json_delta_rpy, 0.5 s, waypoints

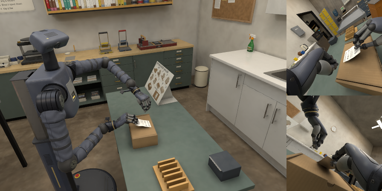R 480 -28 930, 91 1 -42, 42 0 91, 0, tips 16 40 124, 21 51 126, 4 52 124, -13 47 121, -27 49 110. L 558 60 945, 17 -30 -94, -48 81 -34, 0, tips 14 -48 121, 21 -52 126, 4 -49 124, -13 -51 122, -27 -53 109. Base. Camera 395 -1054 1664, 12 87 -47, 98 -17 -6

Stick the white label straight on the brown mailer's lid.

{"right": {"position": {"x": -1.3, "y": -0.1, "z": -8.2}, "rotation": {"roll": -0.1, "pitch": 0.1, "yaw": 0.0}, "thumb": {"thumb_x": 0.5, "thumb_y": 8.4, "thumb_z": -3.1}, "index": {"index_x": -0.4, "index_y": -4.9, "index_z": -1.8}, "middle": {"middle_x": 0.1, "middle_y": -2.0, "middle_z": -1.0}, "ring": {"ring_x": 0.0, "ring_y": -0.2, "ring_z": -0.1}, "little": {"little_x": 0.0, "little_y": 0.7, "little_z": 0.0}}, "left": {"position": {"x": 0.7, "y": 0.7, "z": 0.0}, "rotation": {"roll": 0.1, "pitch": -0.1, "yaw": 0.2}, "thumb": {"thumb_x": 0.0, "thumb_y": 5.9, "thumb_z": 1.1}, "index": {"index_x": 1.1, "index_y": 3.3, "index_z": -0.9}, "middle": {"middle_x": -0.4, "middle_y": -2.0, "middle_z": 1.2}, "ring": {"ring_x": 0.0, "ring_y": 0.1, "ring_z": 0.0}, "little": {"little_x": 0.0, "little_y": 0.1, "little_z": 0.0}}}
